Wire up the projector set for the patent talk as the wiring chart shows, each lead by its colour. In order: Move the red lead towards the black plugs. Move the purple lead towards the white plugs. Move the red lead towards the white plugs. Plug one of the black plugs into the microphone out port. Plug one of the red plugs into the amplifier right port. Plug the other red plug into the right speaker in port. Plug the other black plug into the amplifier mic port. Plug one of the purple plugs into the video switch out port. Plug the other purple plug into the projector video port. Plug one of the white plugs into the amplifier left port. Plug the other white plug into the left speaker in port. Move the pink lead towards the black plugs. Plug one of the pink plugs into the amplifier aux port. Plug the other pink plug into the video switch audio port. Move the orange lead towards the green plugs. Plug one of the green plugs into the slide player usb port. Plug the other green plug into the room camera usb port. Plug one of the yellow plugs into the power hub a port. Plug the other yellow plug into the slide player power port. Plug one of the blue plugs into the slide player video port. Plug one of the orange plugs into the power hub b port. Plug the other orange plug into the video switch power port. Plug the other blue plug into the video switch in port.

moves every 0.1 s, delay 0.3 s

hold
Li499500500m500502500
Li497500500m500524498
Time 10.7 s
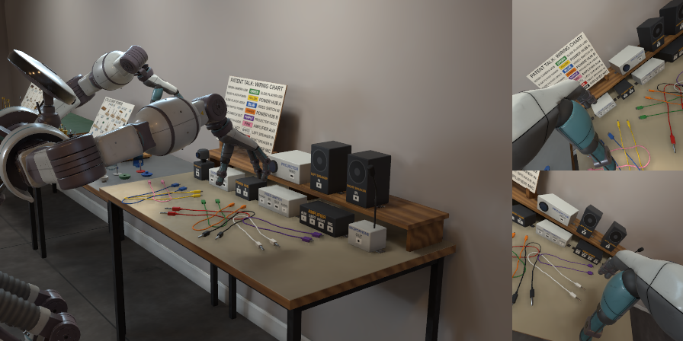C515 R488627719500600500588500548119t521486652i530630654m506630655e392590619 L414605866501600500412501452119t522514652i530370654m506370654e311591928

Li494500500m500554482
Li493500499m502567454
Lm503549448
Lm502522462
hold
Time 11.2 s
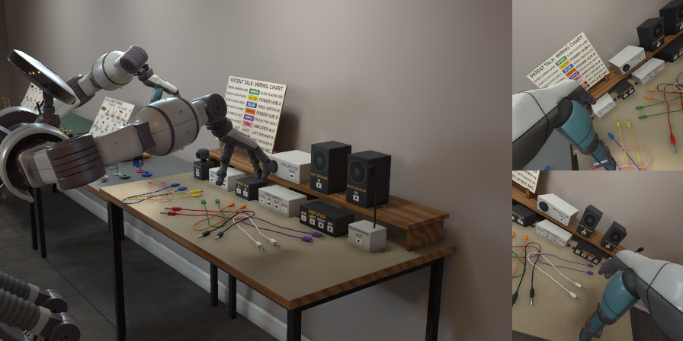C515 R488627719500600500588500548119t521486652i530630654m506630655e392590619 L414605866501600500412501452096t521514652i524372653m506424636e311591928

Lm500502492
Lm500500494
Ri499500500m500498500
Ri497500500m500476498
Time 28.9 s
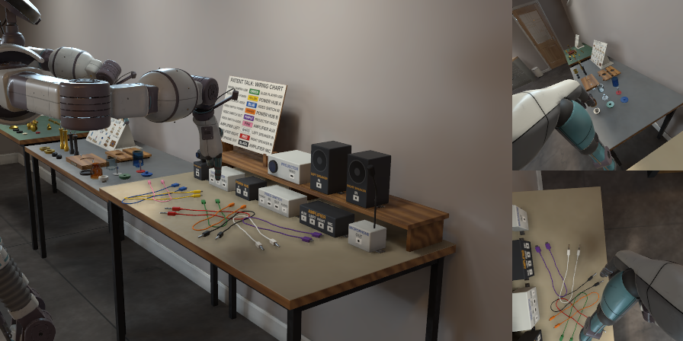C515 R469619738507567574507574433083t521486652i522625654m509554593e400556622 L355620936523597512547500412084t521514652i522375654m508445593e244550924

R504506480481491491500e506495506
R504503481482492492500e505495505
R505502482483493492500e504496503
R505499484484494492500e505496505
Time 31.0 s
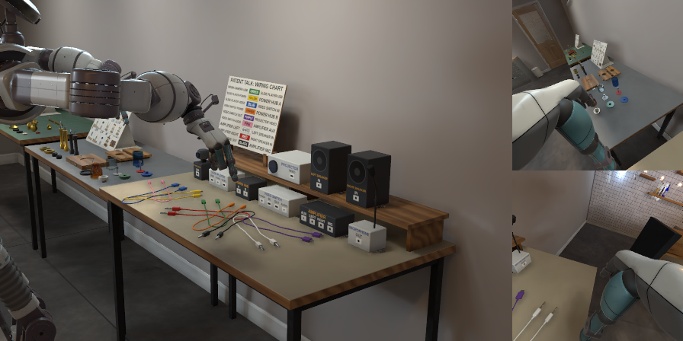C515 R476620712523597512548500412083t521486652i522625654m509554593e404550626 L355620936523597512547500412084t521514652i522375654m508445593e244550924

R501501499 B504485503
B505482504
B506479504
B507476504
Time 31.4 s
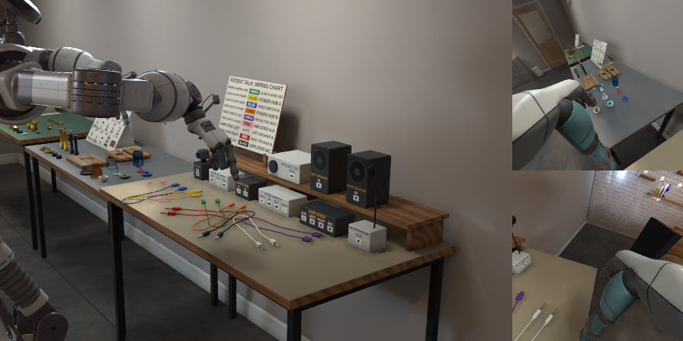C515 R478620710523597512548500412083t521486652i522625654m509554593e408550624 L356620935523597512547500412084t521514652i522375654m508445593e246550920

B508473505
B509470506
B510467506
B510465506
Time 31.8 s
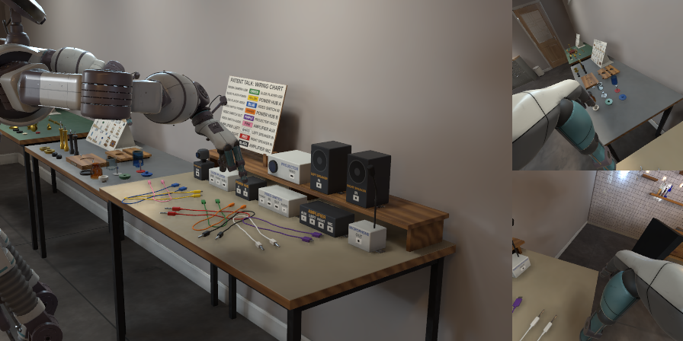C515 R485620706523597513549500413083t521486652i522625654m509554593e416550619 L361620929523597513548500412084t521514652i522375654m508445593e251550913

B510463507
B511462507
B512460508
B512459508
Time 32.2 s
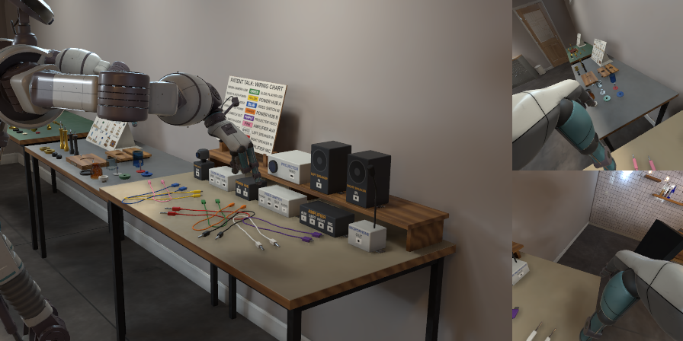C515 R495620699522597513550500414083t521486652i522625654m509554593e429550611 L368620920522597513550500413084t521514652i522375654m508445593e258550902

B512458508
B512458508
B512457508
B512457508
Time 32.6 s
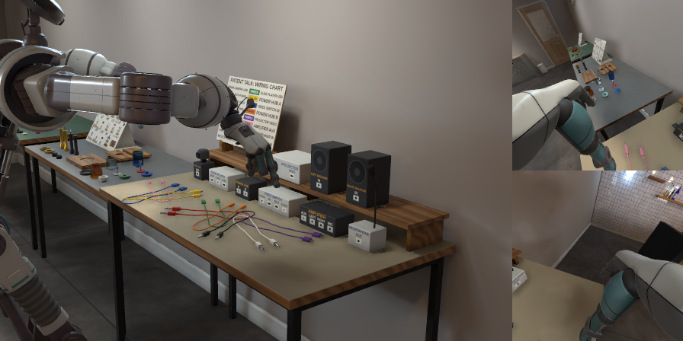C515 R508620692522597514552500415083t521486652i522625654m509554593e444550602 L375620910522597513552500414084t521514652i522375654m508445593e267550889

B512458508
B512459508
B512460507
B512461507
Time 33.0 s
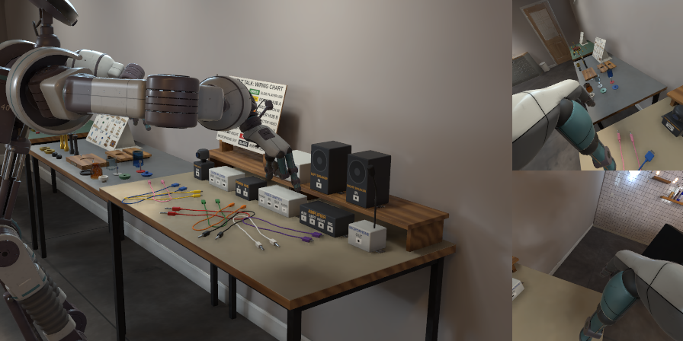C515 R522620684522597514554500416083t521486652i522625654m509554593e459550593 L385620899522597514554500416084t521514652i522375654m508445593e277550876

B511463507
B510465507
B509467506
B509470505
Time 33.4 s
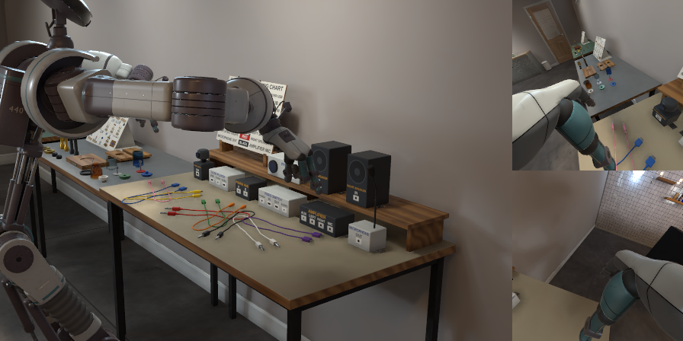C515 R535620677521597515556500417083t521486652i522625654m509554593e474550585 L394620889521597514555500417084t521514652i522375654m508445593e286550864

B508473505
B507476505
B506478504
B505482503
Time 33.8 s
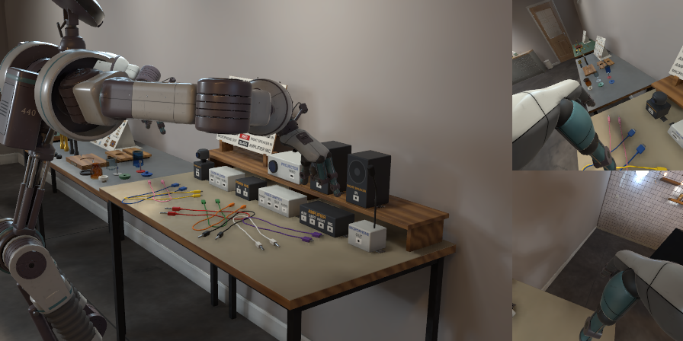C515 R546620672521597515557500418083t521486652i522625654m509554593e486550578 L401620881521597515557500418084t521514652i522375654m508445593e293550855

B504485503
B503489502
R499499501 B502492502
hold
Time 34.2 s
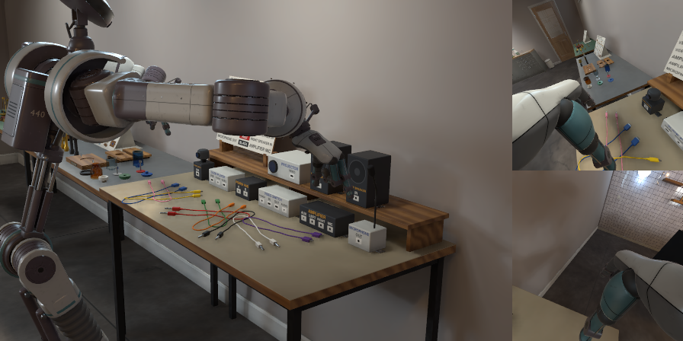C515 R553620668521597515558500419083t521486652i522625654m509554593e493550575 L406620876521597515558500418084t521514652i522375654m508445593e298550850

hold
hold
R498501505500499500500t500502501i499497501
R496504510500497500500t500505501i499494500
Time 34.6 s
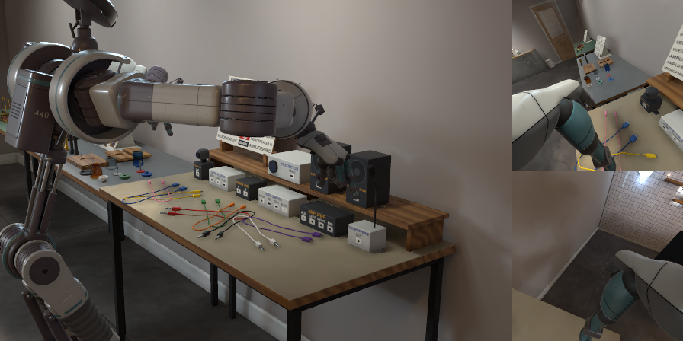C515 R555620667521597515558500419083t521486652i522625654m509554593e495550574 L407620875521597515558500419084t521514652i522375654m508445593e299550848

R493508520500493500500t500509501i500491500
R490512529500490500500t500511501i500491499
R486515540500486501500t500512501
R483517547500484501500i500495499e519494529
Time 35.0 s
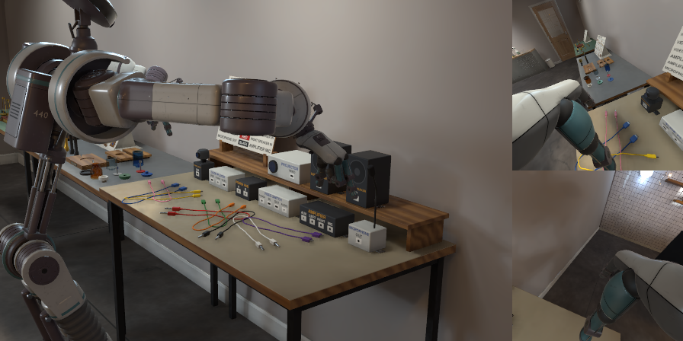C515 R554621670521597516561500420078t522489652i521619656m509554593e497550576 L406620875521597515558500419084t521514652i522375654m508445593e298550848

R482518551500483500500t500504498i500493500
R482519552500483500500t500506499i500490496
R482520551500482500500t500508500i501489491
R482519551500482501500t500509498i502490485e519498536
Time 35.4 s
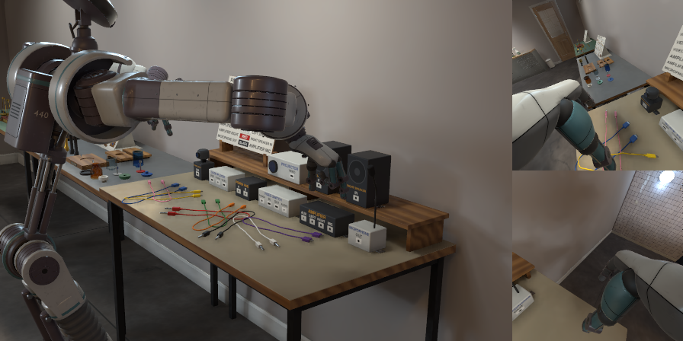C515 R548627686516597519575500434060t522502654i521611654m509554593e504548586 L406620875521597515558500419084t521514652i522375654m508445593e299550848

R481519550500483501500t501510492i503491484e518498537
R480519550500483500500t501511485i502491490e517500538
R479518550500482500500t502510482i502491496e515502538
R479519550500482500500t501509487i501490499
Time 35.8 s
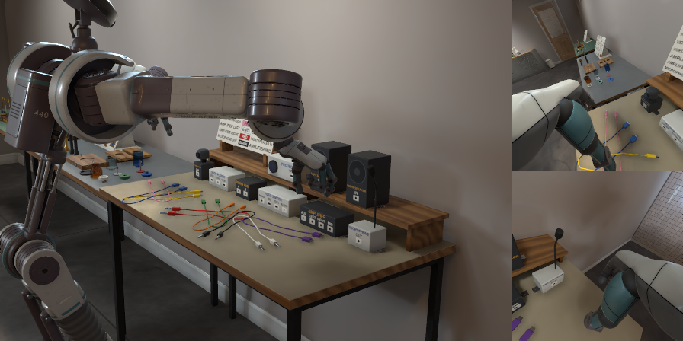C515 R541635707511597521588500453043t522511652i523595642m509554593e512548602 L407620875521597515558500419084t521514652i522375654m508445593e299550848

R480519550500483500500t500509494i501490500
R479520550501483501500t500509498i500495500
R479519550501482501500t500508499i500496500e509506540
R479519549500482500500i500498500e508505541
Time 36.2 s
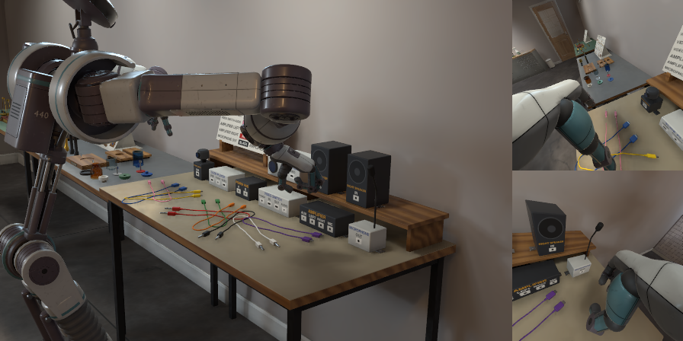C515 R532643727506597522597499476024t524525634i526584635m509554593e518549618 L406620875521597515558500419084t521514652i522375654m508445593e299550848

R480518550500482500500t500507500e506506543
R479520550500483500500t500502500e505509542
R481519550501483500500t500502500e503509543
R482519551501483500500t500498500i500499500
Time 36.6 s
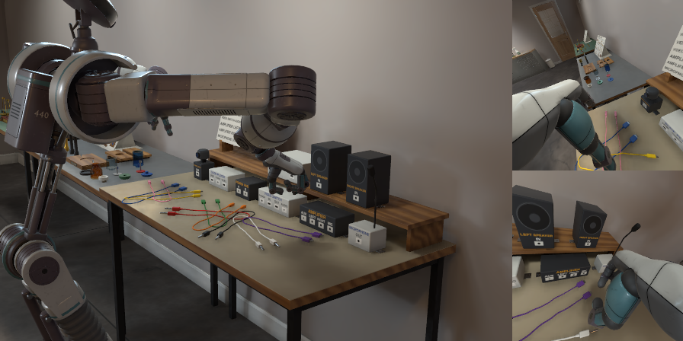C515 R524650747500598522600500500012t524534633i526579635m509554593e522552635 L407620875521597515558500419084t521514652i522375654m508445593e299550848

R483520551500483500500t501502499i501495498m500500498
R484518552500483500500t501500500i500500499m499500500
R484518552500483500500t500501500i500499500m500500501e497509543
R485518553501483500500t500501501i500503501m500500501e495509543
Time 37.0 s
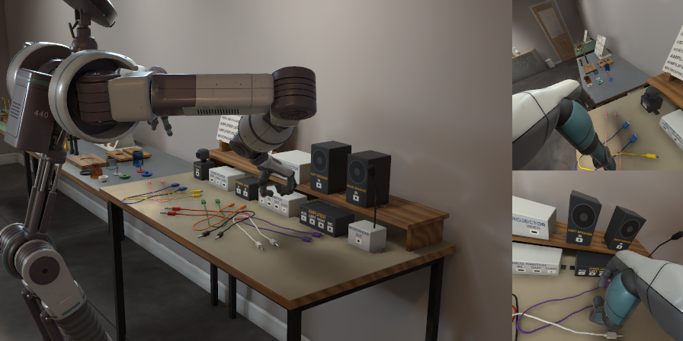C515 R515658767495598521597500524010t524536633i526578635m509554593e523555653 L407620875521597515558500419084t521514652i522375654m508445593e299550848

R486518554501483500500e493509544
R487519553501483500500i500501500e492511544
R487519553501483499500e490511544
R488520550501484499500
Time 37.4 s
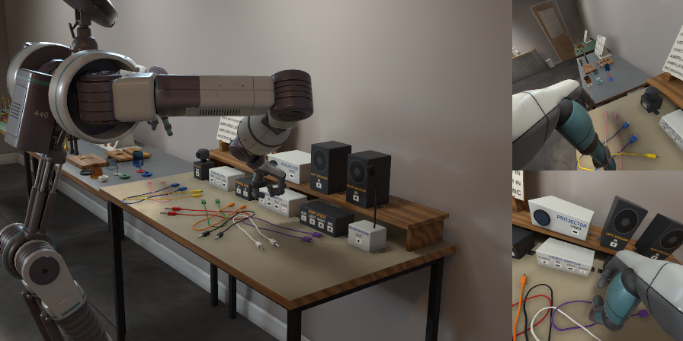C515 R509666788490598518589501546008t524537633i527577635m509554593e521559671 L407620875521597515558500419084t521514652i522375654m508445593e299550848

R489521543501488499500
R491526531500492500500
R494524517500496500500
R498516508501498500500
